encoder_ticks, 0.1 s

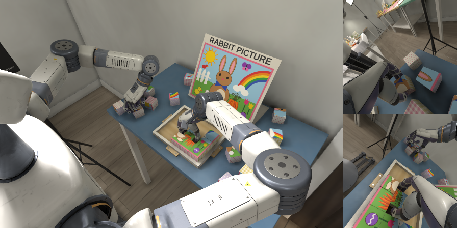R joints 92 29 -104 95 105 -53 -29, 508 -23 895, -2 -17 -99, 2 99 -17, 54, tips 15 12 124, 24 81 125, 6 81 125, -10 42 58, -22 40 53. L joints 92 41 -107 88 111 -107 -149, 469 270 896, 0 1 -100, 96 -27 0, 42, tips 15 -17 124, 24 -75 126, 6 -75 125, -10 -40 66, -22 -39 59. Torso joints 670. Base. Camera 127 -376 1588, 44 52 -73, 69 -72 -10
3095,2373,866,3124,3241,1450,1717,54,15,12,124,24,81,125,6,81,125,-10,42,58,-22,40,53,3100,2519,829,3054,3307,834,352,42,15,-17,124,24,-75,126,6,-75,125,-10,-40,66,-22,-39,59,670,0,0,2048

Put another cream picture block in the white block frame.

3095,2373,866,3124,3240,1450,1718,54,15,12,124,24,81,125,6,82,125,-10,41,63,-22,40,56,3100,2519,829,3054,3308,834,353,25,16,-38,120,23,-65,124,6,-66,123,-10,-40,63,-21,-39,56,670,0,0,2048
